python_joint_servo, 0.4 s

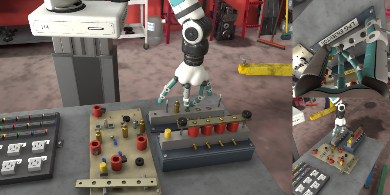R joints -60 43 101 0 35 42, 328 468 942, 0 0 -100, 95 31 0, 7, tips 0 -12 146, 90 -29 145, 7 9 146, -7 9 146, -89 -29 145. Torso joints 804. Camera 1068 368 1477, -81 -5 -58, -6 100 1
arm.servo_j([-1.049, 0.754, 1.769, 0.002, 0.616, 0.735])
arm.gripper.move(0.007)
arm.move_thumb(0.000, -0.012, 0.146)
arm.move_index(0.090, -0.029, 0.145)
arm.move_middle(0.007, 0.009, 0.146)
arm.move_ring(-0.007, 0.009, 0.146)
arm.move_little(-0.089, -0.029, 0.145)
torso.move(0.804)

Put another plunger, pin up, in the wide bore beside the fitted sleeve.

arm.servo_j([-1.049, 0.766, 1.767, 0.002, 0.606, 0.735])
arm.gripper.move(0.000)
arm.move_thumb(0.000, -0.006, 0.142)
arm.move_middle(0.002, 0.003, 0.142)
arm.move_ring(-0.002, 0.004, 0.143)
arm.move_little(-0.090, -0.030, 0.145)
